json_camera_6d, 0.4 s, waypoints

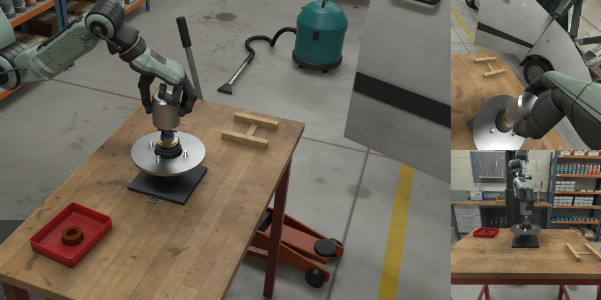R -143 -104 1294, -4 81 58, 100 0 7, 59, tips 20 16 149, 31 93 150, 7 93 150, -14 52 68. Base. Camera 898, 4 -81 -58
{"arm": {"position": [-0.143, -0.104, 1.294], "rotation": [-0.056, -0.580, 0.812, 0.998, 0.000, 0.069], "gripper": 0.059, "thumb": [0.020, 0.016, 0.149], "index": [0.031, 0.093, 0.150], "middle": [0.007, 0.093, 0.150], "ring": [-0.014, 0.052, 0.068]}, "base": [0.000, 0.000, 0.000]}

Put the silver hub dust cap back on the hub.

{"arm": {"position": [-0.141, -0.090, 1.302], "rotation": [-0.055, -0.591, 0.805, 0.998, -0.001, 0.068], "gripper": 0.044, "thumb": [0.023, 0.054, 0.141], "index": [0.029, 0.073, 0.146], "middle": [0.007, 0.075, 0.145], "ring": [-0.014, 0.052, 0.068]}, "base": [0.000, 0.000, 0.000]}
